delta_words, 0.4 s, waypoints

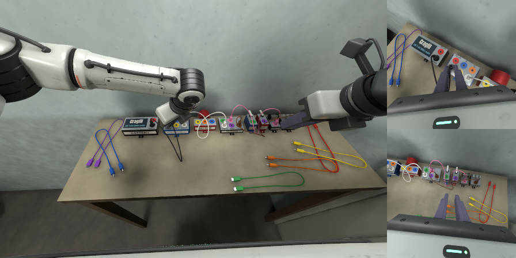R 280 301 272, -2 88 47, 100 0 5, 21. L -93 400 369, -34 86 37, 74 0 67, 17. Base. Head -2 50. Camera 1339, 0 76 65, 100 0 0

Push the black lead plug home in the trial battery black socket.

R right 0 L right 12 up 42 near 16 cw 3 B500500500
